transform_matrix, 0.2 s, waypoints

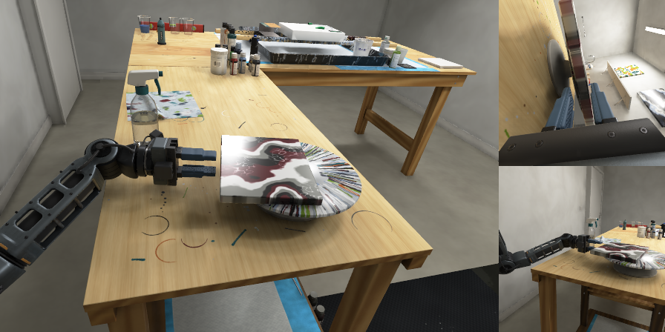R 687 -362 935, -19 -98 0, 1 0 100, 30. Camera 96 -259 1315, 80 -26 -53, -25 -96 9
matrix: 0.982 0.006 -0.191 0.687 -0.191 -0.001 -0.982 -0.362 -0.006 1.000 0.000 0.935; gripper: 0.030

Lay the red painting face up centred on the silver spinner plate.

matrix: 0.982 0.002 -0.191 0.687 -0.191 -0.020 -0.981 -0.362 -0.006 1.000 -0.019 0.935
